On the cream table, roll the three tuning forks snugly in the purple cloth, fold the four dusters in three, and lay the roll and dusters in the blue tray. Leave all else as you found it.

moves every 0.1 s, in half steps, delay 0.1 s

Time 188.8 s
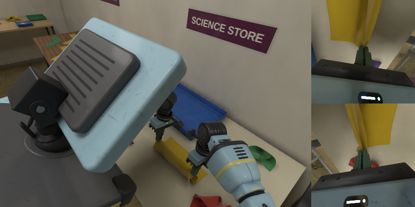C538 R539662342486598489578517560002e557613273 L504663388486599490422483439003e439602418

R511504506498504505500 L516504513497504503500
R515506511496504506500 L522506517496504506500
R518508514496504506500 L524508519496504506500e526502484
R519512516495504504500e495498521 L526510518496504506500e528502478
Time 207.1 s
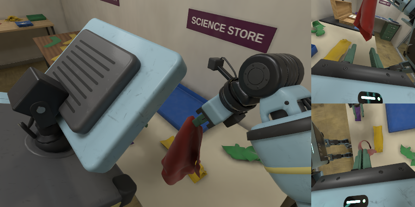C538 R527583333467587538576500565002e558582253 L486638381564518425424500435039e374623426

hold
hold
hold
hold
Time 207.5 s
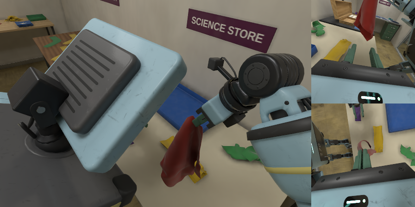C538 R527583333467587538576500565002e558582253 L486638381564518425424500435039e374623426

hold
hold
hold
hold
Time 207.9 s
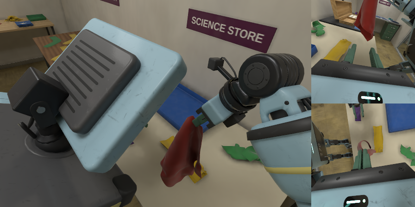C538 R527583333467587538576500565002e558582253 L486638381564518425424500435039e374623426

hold
hold
hold
hold
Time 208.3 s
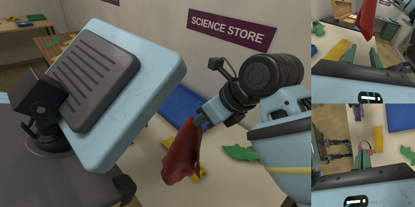C538 R527583333467587538576500565002e558582253 L486638381564518425424500435039e374623426

hold
hold
hold
hold
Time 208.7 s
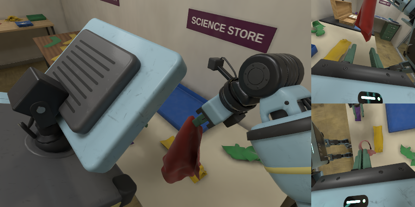C538 R527583333467587538576500565002e558582253 L486638381564518425424500435039e374623426

hold
hold
hold
hold
